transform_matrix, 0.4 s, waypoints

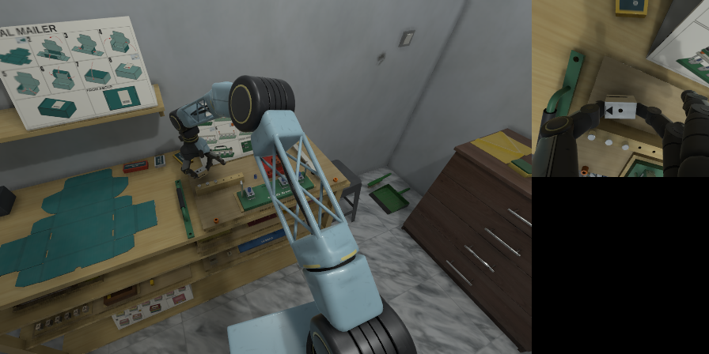R 853 269 879, 2 -2 -100, 48 -88 3, 43, tips 0 -34 175, 30 106 171, 0 32 178, -30 106 171. Camera 19 184 1635, 68 -18 -71, -25 -97 0
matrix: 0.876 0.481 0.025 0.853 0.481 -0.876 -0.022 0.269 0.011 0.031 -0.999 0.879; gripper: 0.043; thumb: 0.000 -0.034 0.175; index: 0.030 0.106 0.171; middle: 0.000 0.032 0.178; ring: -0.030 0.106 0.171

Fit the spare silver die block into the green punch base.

matrix: 0.750 0.660 0.044 0.816 0.661 -0.751 -0.014 0.204 0.024 0.040 -0.999 0.912; gripper: 0.028; thumb: 0.000 -0.006 0.165; index: 0.030 0.098 0.175; middle: 0.000 -0.011 0.159; ring: -0.030 0.100 0.174
